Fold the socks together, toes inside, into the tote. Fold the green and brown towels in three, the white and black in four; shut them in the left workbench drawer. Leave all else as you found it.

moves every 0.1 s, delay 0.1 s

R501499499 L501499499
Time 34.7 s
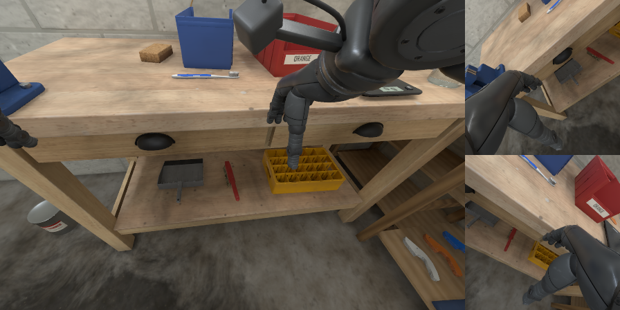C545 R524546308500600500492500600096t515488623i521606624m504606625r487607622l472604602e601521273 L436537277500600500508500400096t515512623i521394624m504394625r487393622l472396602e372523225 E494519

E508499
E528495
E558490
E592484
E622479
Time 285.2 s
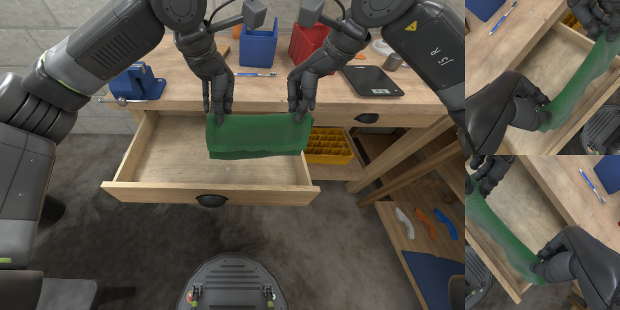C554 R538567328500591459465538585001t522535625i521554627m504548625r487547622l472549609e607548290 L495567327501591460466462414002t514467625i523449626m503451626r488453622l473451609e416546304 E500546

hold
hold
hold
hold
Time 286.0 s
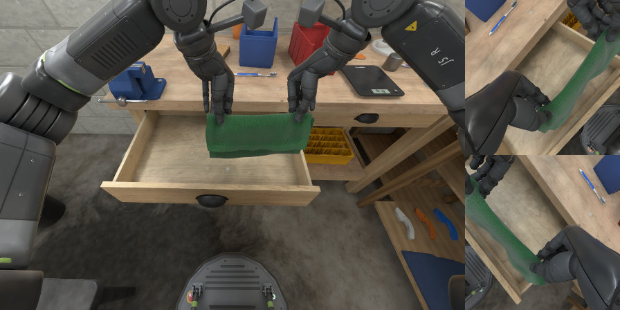C554 R538567328500591459465538585001t522535625i521554627m504548625r487547622l472549609e607548290 L495567327501591460466462414002t514467625i523449626m503451626r488453622l473451609e417546304 E500546

hold
hold
hold
hold
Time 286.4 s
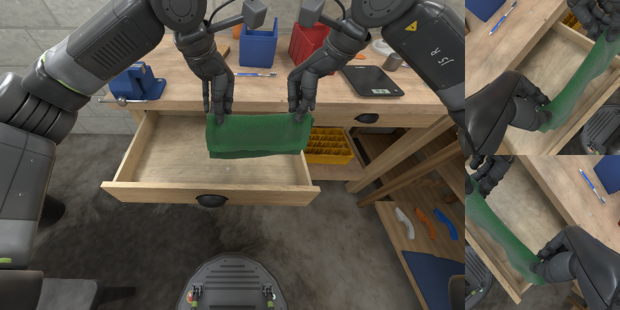C554 R538567328500591459465538585001t522535625i521554627m504548625r487547622l472549609e607548290 L495567327501591460466462414002t514467625i523449626m503451626r488453622l473451609e417546304 E500546

hold
hold
hold
hold
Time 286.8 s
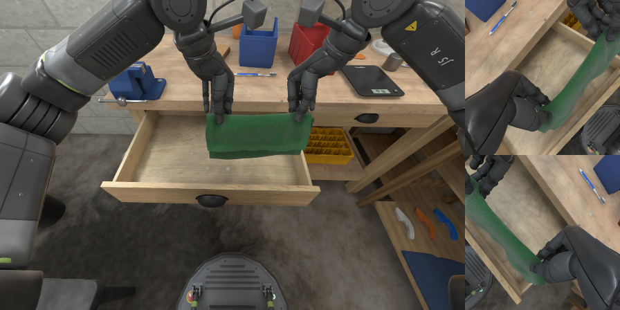C554 R538567328500591459465538585001t522535625i521554627m504548625r487547622l472549609e607548290 L495567327501591460466462414002t514467625i523449626m503451626r488453622l473451609e417546304 E500546

hold
hold
hold
hold
hold
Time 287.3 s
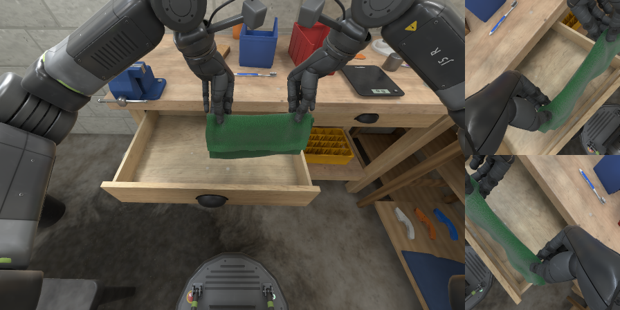C554 R538567328500591459465538585001t522535625i521554627m504548625r487547622l472549609e607548290 L495567327501591460466462414002t514467625i523449626m503451626r488453622l473451609e417546304 E500546

hold
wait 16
R499505498 L498504499
R498511497 L497511498
R497519497499500500500 L496519498
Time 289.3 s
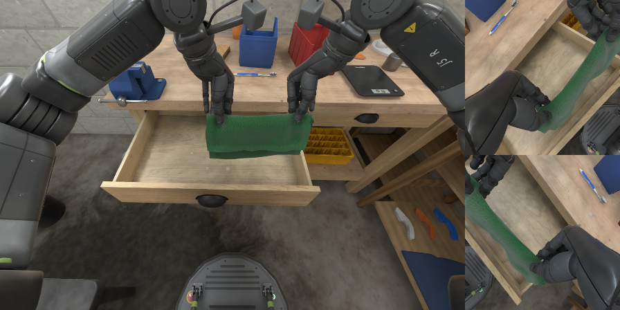C554 R538568328500591459465538585001t522535625i521554627m504548625r487547622l472549609e607548290 L494568327501591460466462414002t514467625i523449626m503451626r488453622l473451609e416546304 E500546

R497522497 L496523498499501500500
R497524497499501500500 L496525499
R497524497 L497525498
R497525497 L496524498499500500500
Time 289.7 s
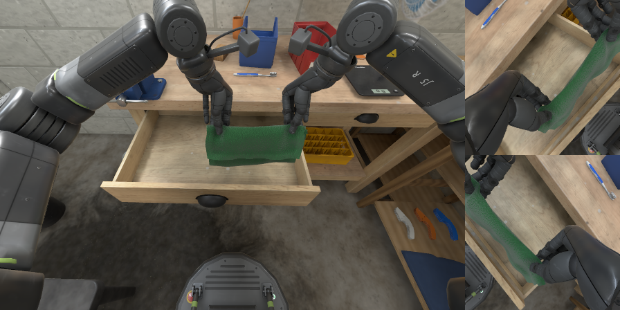C554 R537577327500591458466539585001t522535625i521554627m504548625r487547622l472549609e608552289 L493577327501591459465461415002t514467625i523449626m503451626r488453622l473451609e414552303 E500546

R497524498 L496523498
R497523498499501500500 L497523499499501500500
R497523499 L497524499
R498523499 L498522500
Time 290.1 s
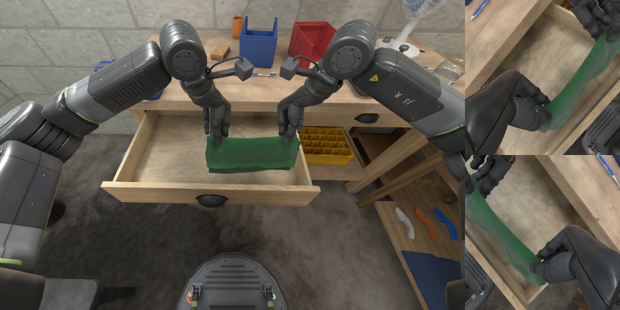C554 R536587327500590457466540585001t522535625i521554627m504548625r487547622l472549609e609557288 L492587327500590457465460415002t514467625i523449626m503451626r488453622l473451609e412557302 E500546

R499522499499500500500 L498522499499500500500
R499521498 L498522499
R499521499 L499522499499501501500
R500522501499501500500 L499521502499501501500
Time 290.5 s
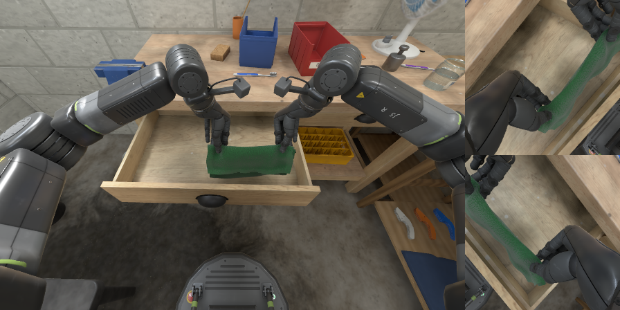C554 R535596327499590456467541585001t522535625i521554627m504548625r487547622l472549609e609561287 L492596327500590456465459416002t514467625i523449626m503451626r488453622l473451609e411562301 E500546

R500521504498501500500 L500520504498500500500
R500520509497500500500 L499520509e501507499
R500520513 L499521512497500500500
R500519516498500500500 L499519516
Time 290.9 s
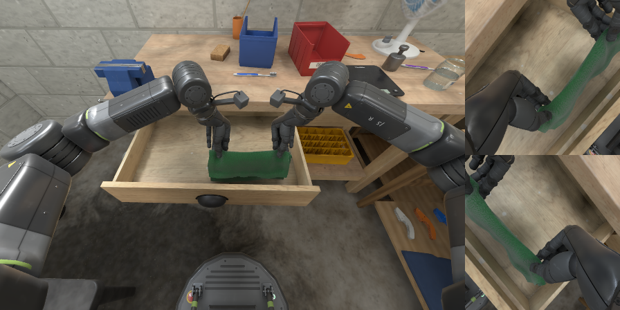C554 R535604329499589454467544584001t522535625i521554627m504547625r487547622l472549609e608565287 L492604329499589454464457417002t514467625i523449626m503451626r488453622l473451609e411566301 E500546

R500519518498500500500 L499519517497500500500
R500518519497500500500t497533485 L499517519498500500500
R500517519 L499517519498500500500
R500515518 L500516519499500500500
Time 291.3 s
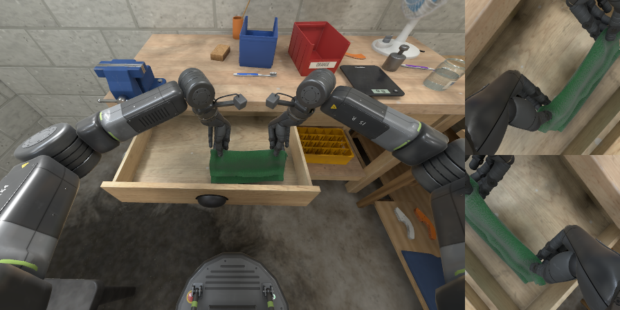C554 R535612336499587450467546582001t522535625i521554627m504547625r487547622l472549609e605568289 L492612336499587451464454419002t514467625i523449626m503451626r488453622l473451609e414569301 E500546

R500514517 L500515518
R500514518500500500500 L500513518
R500513519 L499513519
R501512520 L499512520
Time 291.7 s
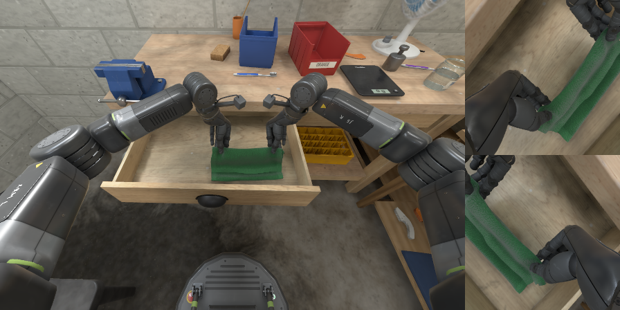C554 R536618343499587450467547582001t522535625i521554627m504547625r487547622l472549609e601570291 L492618343499587450464453419002t514467625i523450626m503451626r488453622l473451609e418571302 E500546

R500511520 L499512520
R500509516 L500509517
R500506511 L499506512
R500502506 L499502505
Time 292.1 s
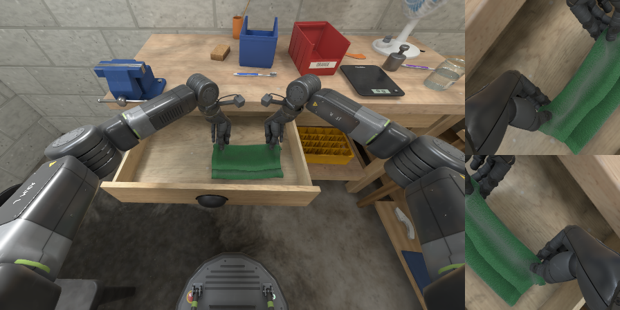C554 R536622350499587450467547582001t522535625i521554627m504547625r487547622l472549609e596571294 L492622350499587450464453419002t514467625i523450626m503451626r488453622l473451609e423572303 E500546

R500500502
hold
hold
L499499500
R500501499 L499501500
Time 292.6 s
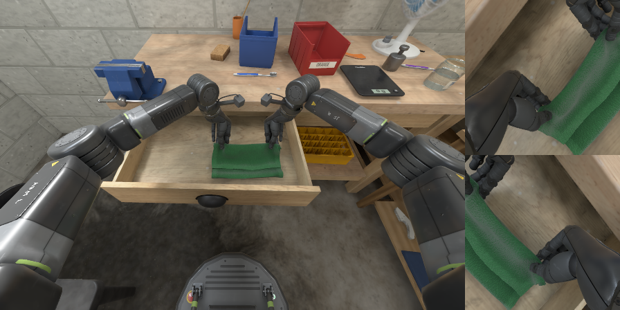C554 R536623352499587450467547582001t522535625i521554627m504547625r487547622l472549609e594572295 L492623351499587450464453419002t514467625i523449626m503451626r488453622l473451609e424572303 E500546

R500503500 L500503501
R501505500 L500505500
R501505501 L500505501
R500505500 L499505500
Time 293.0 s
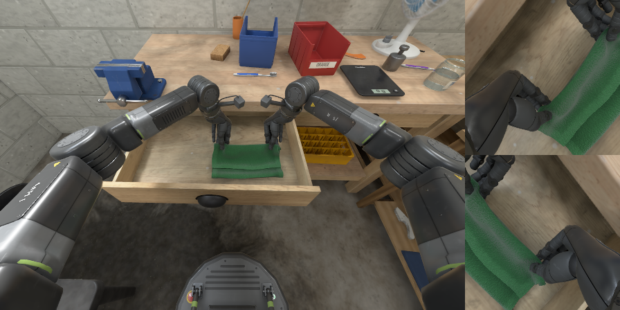C554 R536624352499587450467547582001t522535625i521554627m504547625r487547622l472549609e594572295 L492624352499587450464453419002t514467625i523449626m503451626r488453622l473451609e425573303 E500546

R500505501 L499505500
R500505500 L499505500
R501505501500500499500 L500505501
R501505500 L500505501
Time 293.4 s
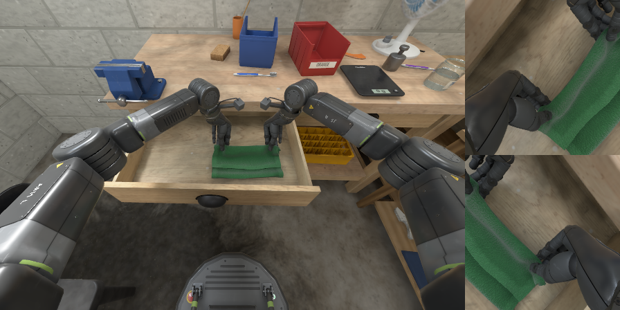C554 R536627352499587450467547582001t522535625i521554627m504547625r487547622l472549609e594573295 L492627352499587450464453419002t514467625i523449626m503451626r488453622l473451609e425574303 E500546

R500505500 L500505500
R500505500 L499505500500499500500
R500505501 L499505500
R500505501 L499505501
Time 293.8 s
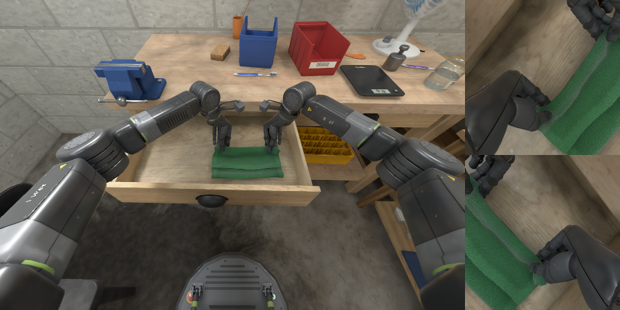C554 R536629353500587450468547582001t522535625i521554627m504547625r487547622l472549609e593574295 L492629353499587450465453419002t514467625i523449626m503451626r488453622l473451609e426575303 E500546

R500505500 L499505501
R501505500 L499506501
R501506500 L499506500
R501506500 L499505500
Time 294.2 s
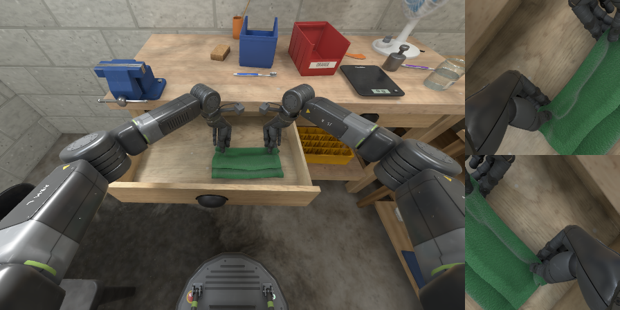C554 R536631353500587450467547582001t522535625i521554627m504547625r487547622l472549609e592575295 L493632354499587450465453419002t514467625i523449626m503451626r488453622l473451609e427576303 E500546

R500506500 L499505500
R500497499 L499498499
hold
hold
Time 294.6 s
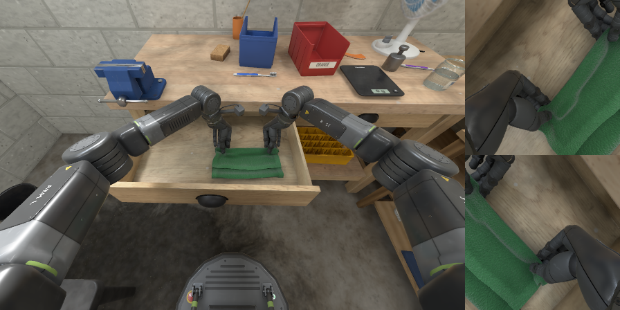C554 R536632354500587450467547582001t522535625i521554627m504547625r487547622l472549609e592575295 L493632354499587450465453419002t514467625i523449626m503451626r488453622l473451609e428577303 E500546

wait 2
R500499499
hold
R501499501 L499498500
R501498503501500500500 L499497502501500500500
R501497505503500500500 L500496505502501500500
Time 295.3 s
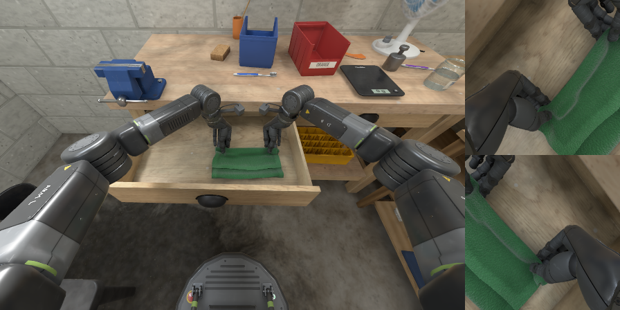C554 R536632354500587450468547582001t522535625i521554627m504547625r487547622l472549609e592575295 L493632354499587450465453419002t514467625i523449626m503451626r488453622l473451609e428576303 E500546

R500496506504500500500 L499496506503501500500
R500496506504500500500 L499495506504501500500
R500496506503500500500 L499495506504500500500
R500496505 L499496505503500500500
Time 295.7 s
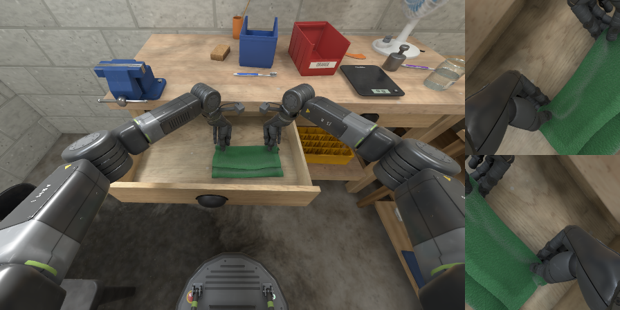C554 R536631356499588453468544584001t522535625i521554627m504547625r487547622l472549609e592575295 L493631356499588453464456418002t514467625i523449626m503451626r488453622l473451609e428576303 E500546

R500496504502500500500 L499497503502500500500
hold
hold
hold
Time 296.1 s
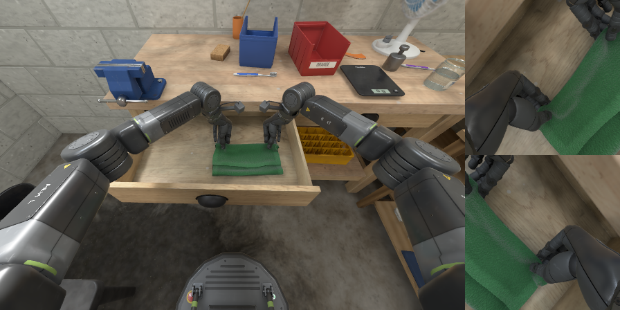C554 R537631358499590456468542585001t522535625i521554627m504548625r487547622l472549609e592574295 L493631358499590456464458417002t514467625i523449626m503451626r488453622l473451609e428575303 E500546

R500498500502500500500t497531486i499479491m501495496r500501500l500501500 L499497501502500499500t504470488i496517492m502509495r500499500l499499500
R500497501503500500500t495516493i500493497m500506499r499509501l498509502 L499497502503500499500t502484494i498503498m501498498r499491501l497490502
R500497501504500500500t493493499i501513500m500522502r499520502l497522502 L499497502504500500500t501506499i499484501m500483500r499480501l497477502
R500497502503500500500t493479499i501523498m500525501r499527500l500529500 L499497502504500500500t500520500i500475499m499474499r499473500l500470500
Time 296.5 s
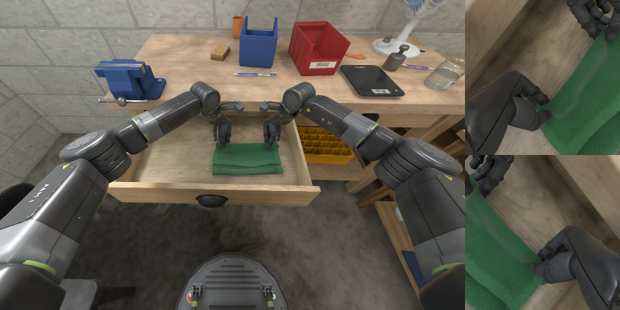C554 R537630359499591458468540586003t522536625i520557627m504551624r487552622l471553610e592574295 L493630359500591458464460416004t515465624i522446626m505447626r487448622l471446610e427575303 E500546

R500497502504499500500t493476500i500523498m501526500r500521500l501521499 L500496502504500500500t500523500i498478499m500478499r501479500
R499497502504499500500t497481500i500517498m501515499r501510499l502511498 L500496502503500500500t500517500i498482498m500484499r501489499
R499497501504500500500t499493500i500506500m500507500r501508499l501506499 L500497502503500500500t500506500i499493499r501493499l502495499
R499497501503500501500t500499500i501500500m500501500r501505499l501504499 L500497502504499500500i500498500m500497500
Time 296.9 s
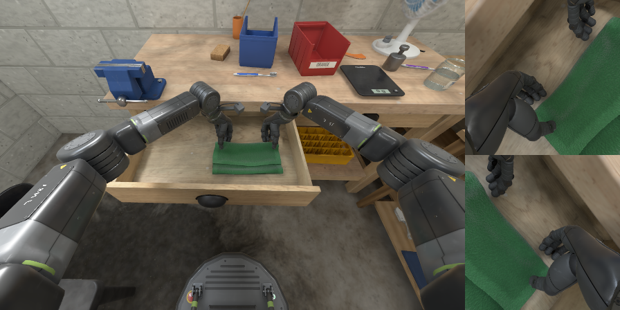C554 R537630360500593462467535588052t514513624i521581625m504580625r487575622l472578610e593574294 L493630360499592462464464414050t515486624i521421625m504422625r487424622l472420610e426575303 E500546

R499497502503500500500i500498500 L500497502504499499500t500499500
R499497502504500500500t501501500 L500497501504500499500t500499500
R499497502504500500500 L499497501504500500500
R500497501504500500500 L499497502504500500500
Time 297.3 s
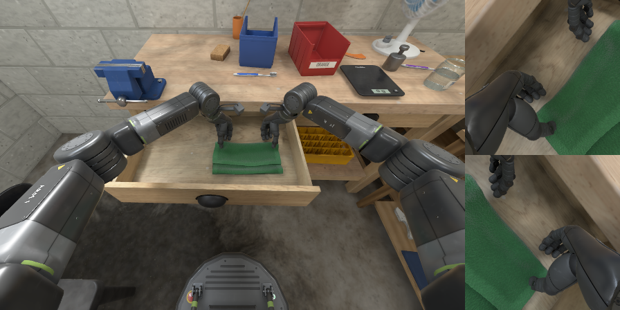C554 R537629361499594467467531589051t515514624i521579625m504580625r488580622l472582609e594574294 L493629361500594467464469412051t515486624i521421625m504420625r488420621l473418609e425575302 E500546

R500497501504500500500 L500497502503500500500
R500497501504500500500 L500498502503500500500
R500498502503500500500 L500498502504500500500
R499497502503500500500 L499497502504500500500
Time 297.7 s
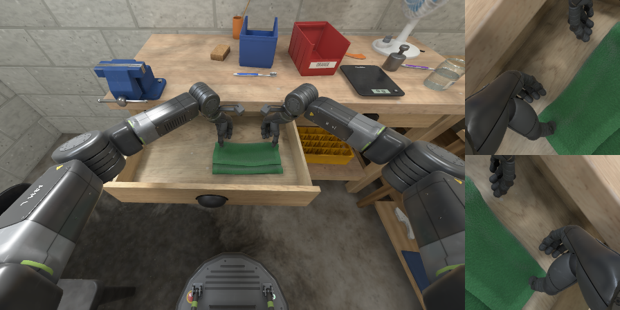C554 R537629362499596471467527591051t515514624i521579625m504580625r488580621l472582609e596574293 L493628362500596471464473411051t515486624i521421625m504420625r488420621l473418609e424575302 E500546

R499497502504500500500 L499497502504500500500
R499497502504500500500 L499497501503500500500
L500498500
L500499499501500500500
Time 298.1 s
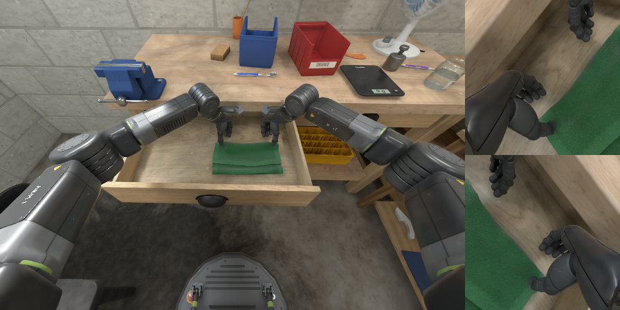C554 R537628363499597476467523592051t515514624i521579625m504580625r488580621l472582609e596574293 L493628363500597475464477409051t515486624i521421625m504420625r488420621l473418609e423575302 E500546

hold
hold
hold
R500489498503500500500 L499489499502500500500
R500478498505500500500 L499479498505500500500
